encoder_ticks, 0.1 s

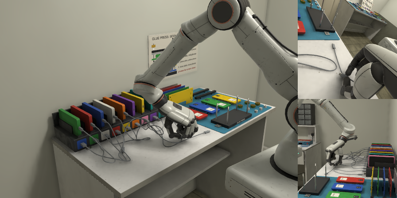R joints -21 39 98 -50 94 137, 523 63 14, 4 -11 -99, -65 -76 5, 0, tips 24 51 156, 26 77 156, 9 64 89, -15 61 79, -32 59 73. Torso joints 518. Base. Camera -288 748 572, 79 -51 -34, -55 -84 -2
1805,2490,3167,1474,3115,3611,0,24,51,156,26,77,156,9,64,89,-15,61,79,-32,59,73,518,0,0,2048

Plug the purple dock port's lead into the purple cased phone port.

1790,2480,3187,1453,3086,3593,0,25,60,152,27,71,153,9,64,89,-15,61,80,-31,59,73,518,0,0,2048
